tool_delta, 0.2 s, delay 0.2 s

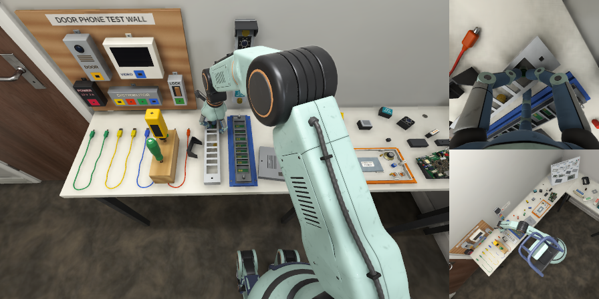R -49 655 517, -10 99 8, 95 7 30, 26, tips 0 -13 144, 10 6 144, -29 24 146. Base. Camera 682, 0 85 52, 100 0 0

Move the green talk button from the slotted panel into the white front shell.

R503497501500500501485t500501500i499500500m505489498 B500500500
